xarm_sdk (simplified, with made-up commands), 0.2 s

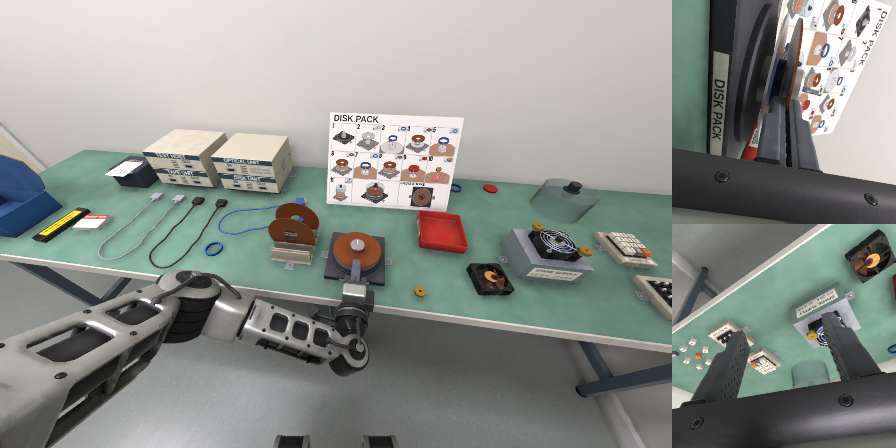R 235 -513 304, 26 -14 -96, 48 88 0, 64. L 443 -52 52, 99 -14 -9, 9 -1 100, 1. Base. Head 0 46. Camera 121 0 533, 70 0 -72, 0 -100 0
right.set_servo_cartesian([234.7, -512.8, 303.9, 179.8, 17.1, 151.2])
right.set_gripper_position(491)
left.set_servo_cartesian([442.7, -51.6, 52.3, 95.1, 0.0, 81.9])
left.set_gripper_position(9)
base.move(0.0, 0.0, 0.0)
head.move(0.0, 45.7)

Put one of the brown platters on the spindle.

right.set_servo_cartesian([234.5, -512.8, 304.0, 179.8, 17.1, 151.2])
left.set_servo_cartesian([441.7, -51.6, 52.3, 95.1, 0.0, 81.9])
left.set_gripper_position(33)
